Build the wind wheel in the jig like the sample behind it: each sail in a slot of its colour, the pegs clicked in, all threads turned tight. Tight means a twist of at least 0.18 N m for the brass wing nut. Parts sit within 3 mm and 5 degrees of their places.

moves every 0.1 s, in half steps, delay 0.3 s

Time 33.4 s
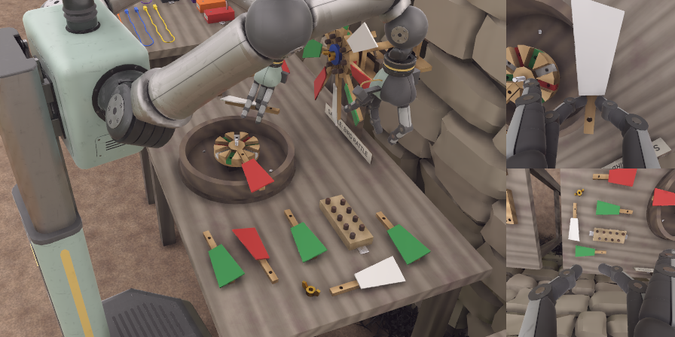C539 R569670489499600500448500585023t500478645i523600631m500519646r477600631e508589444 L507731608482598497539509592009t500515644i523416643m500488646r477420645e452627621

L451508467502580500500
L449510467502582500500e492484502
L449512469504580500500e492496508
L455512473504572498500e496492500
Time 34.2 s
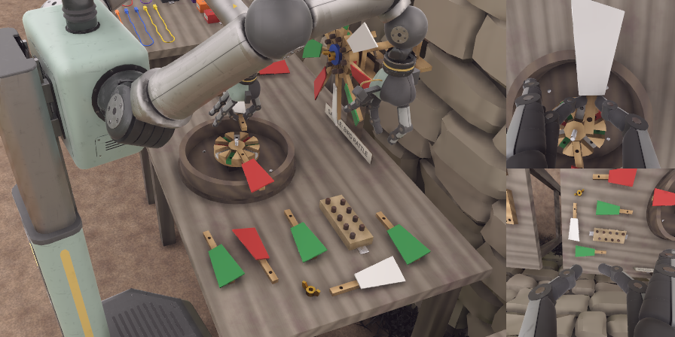C539 R569670490499600500448500585023t500478645i523600631m500519646r477600631e508589444 L489734596492598519599505512009t500515644i523416643m500488646r477421645e450618620

hold
hold
L498506500
L498514500500500502500
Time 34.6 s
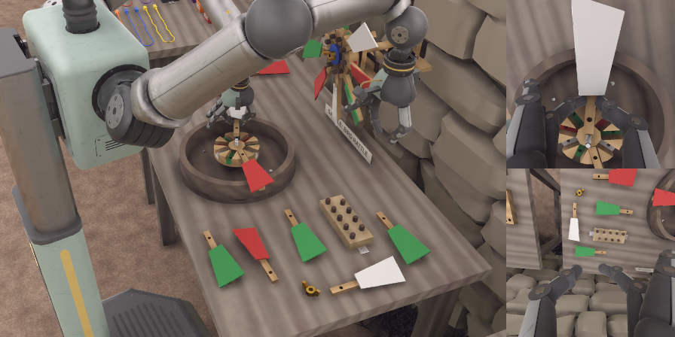C539 R569670489499600500448500585023t500478645i523600631m500519646r477600631e508589444 L488737595494598520600505503009t500515644i523416643m500488646r477421645e450619619

L498518500
L498518500t500475487i500496497m500534480r500501500
L498516500t500491497i500499499m500513495r500501500
L498512498t500501500i500499500m500501500r500499500
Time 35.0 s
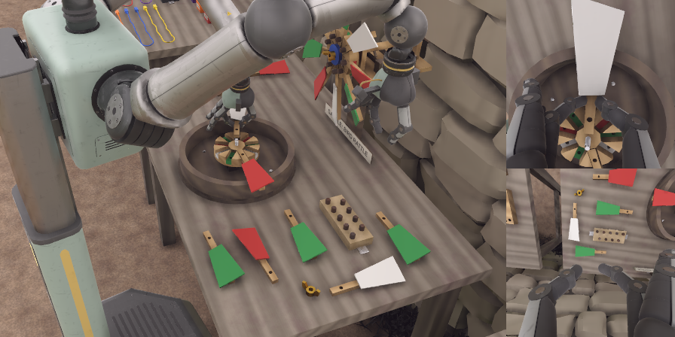C539 R569670489499600500448500585023t500478645i523600631m500519646r477600631e508589444 L488739595494598520600506503009t500515644i523416643m500488646r477421645e451620619

Lm500500499r500499500
L496500498t500501500
Lm500500499
Lt500503500i500496498m500497500r500496498
